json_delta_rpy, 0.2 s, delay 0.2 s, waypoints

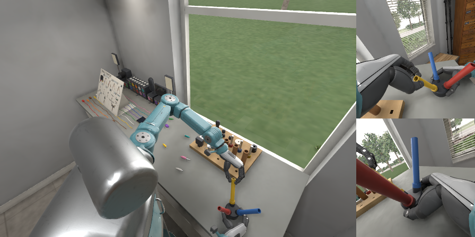R 458 156 17, -3 93 -36, 100 3 0, 60, tips 15 9 124, 24 85 126, 7 84 125. L 455 243 143, 0 -47 -88, -95 27 -15, 9, tips 18 -35 123, 24 -61 125, 6 -58 125. Base. Camera 286 -167 863, -11 75 -65, 99 9 -6

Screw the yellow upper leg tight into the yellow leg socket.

{"right": {"position": {"x": 0.3, "y": -0.1, "z": -0.3}, "rotation": {"roll": 0.0, "pitch": 0.1, "yaw": 0.0}, "grip": 0.47, "thumb": {"thumb_x": 1.0, "thumb_y": 20.3, "thumb_z": -2.0}, "index": {"index_x": -1.0, "index_y": -9.9, "index_z": -0.8}, "middle": {"middle_x": -0.3, "middle_y": -10.9, "middle_z": -1.8}}, "left": {"position": {"x": 0.0, "y": 1.3, "z": 0.4}, "rotation": {"roll": 2.7, "pitch": -11.3, "yaw": -22.3}, "grip": 0.00, "thumb": {"thumb_x": -4.9, "thumb_y": -4.5, "thumb_z": -0.9}, "index": {"index_x": -1.1, "index_y": 4.5, "index_z": -1.2}, "middle": {"middle_x": 0.0, "middle_y": 1.9, "middle_z": -0.2}}, "base": {"forward": -0.4, "left": 0.0, "turn_left": 0.0}}
